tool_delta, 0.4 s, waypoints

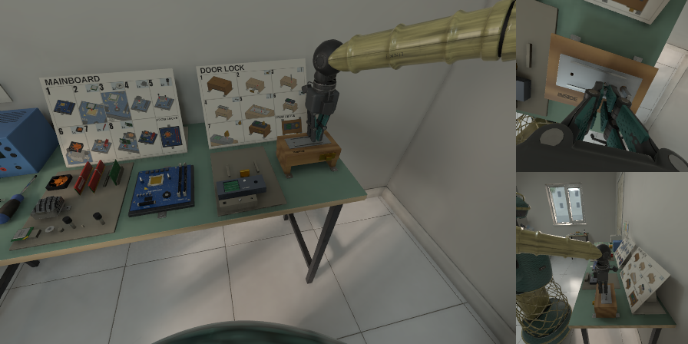R 188 417 640, 0 100 -1, 98 0 22, 8. Camera 1343, 0 68 74, 100 0 0

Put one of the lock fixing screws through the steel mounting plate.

R500500509500500500492
